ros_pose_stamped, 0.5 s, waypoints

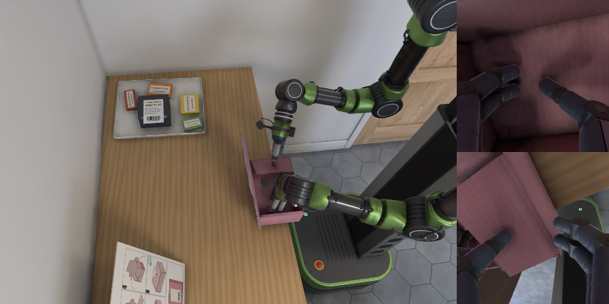R 432 -115 107, 4 28 -96, -41 -87 -28, 47, tips 0 -33 146, 12 31 146, -12 31 147. L 459 18 18, 23 1 -97, -26 -96 -7, 20, tips 0 15 142, 12 -23 147, -12 -21 144. Base. Camera 720 469 1123, -10 -52 -85, -99 13 4
right_pose: {position: {x: 0.4323, y: -0.1152, z: 0.1071}, orientation: {x: -0.967, y: 0.208, z: 0.009, w: 0.145}}
right_gripper: {position: 0.0471}
right_thumb: {thumb_x: 0.0000, thumb_y: -0.0330, thumb_z: 0.1457}
right_index: {index_x: 0.0115, index_y: 0.0311, index_z: 0.1462}
right_middle: {middle_x: -0.0115, middle_y: 0.0313, middle_z: 0.1468}
left_pose: {position: {x: 0.4586, y: 0.0176, z: 0.0185}, orientation: {x: -0.984, y: 0.135, z: -0.114, w: 0.020}}
left_gripper: {position: 0.0200}
left_thumb: {thumb_x: 0.0000, thumb_y: 0.0151, thumb_z: 0.1423}
left_index: {index_x: 0.0115, index_y: -0.0227, index_z: 0.1466}
left_middle: {middle_x: -0.0115, middle_y: -0.0213, middle_z: 0.1439}
base: {forward: 0.0000, left: 0.0000, turn_left: 0.000}

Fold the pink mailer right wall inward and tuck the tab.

right_pose: {position: {x: 0.4559, y: -0.1052, z: 0.0830}, orientation: {x: -0.975, y: 0.113, z: -0.177, w: 0.079}}
right_gripper: {position: 0.0492}
right_thumb: {thumb_x: 0.0000, thumb_y: -0.0344, thumb_z: 0.1459}
right_index: {index_x: 0.0115, index_y: 0.0314, index_z: 0.1462}
right_middle: {middle_x: -0.0115, middle_y: 0.0306, middle_z: 0.1464}
left_pose: {position: {x: 0.4565, y: 0.0173, z: 0.0072}, orientation: {x: -0.984, y: 0.135, z: -0.113, w: 0.016}}
left_gripper: {position: 0.0295}
left_thumb: {thumb_x: 0.0000, thumb_y: 0.0234, thumb_z: 0.1454}
left_index: {index_x: 0.0115, index_y: -0.0225, index_z: 0.1468}
left_middle: {middle_x: -0.0115, middle_y: -0.0216, middle_z: 0.1466}
base: {forward: -0.0001, left: 0.0000, turn_left: 0.000}
